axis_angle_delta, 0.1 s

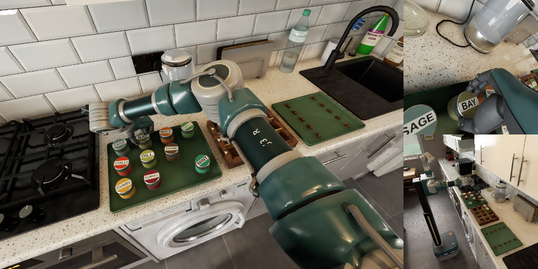R 636 25 972, 0 0 -100, 69 -72 1, 45, tips 15 16 125, 24 76 126, 6 76 125, -9 40 59, -21 40 53. Base. Head -20 49. Camera 129 -28 1507, 62 -23 -75, -34 -94 0

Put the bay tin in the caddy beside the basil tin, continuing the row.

position: 0.0 -0.1 3.1; gripper: 3.1; thumb: 0.1 1.7 -0.3; index: -0.1 -0.9 -0.1; middle: 0.0 -1.0 -0.2; ring: 0.0 0.1 -0.2; little: 0.0 0.1 -0.2
base: 0.0 0.0 0.0
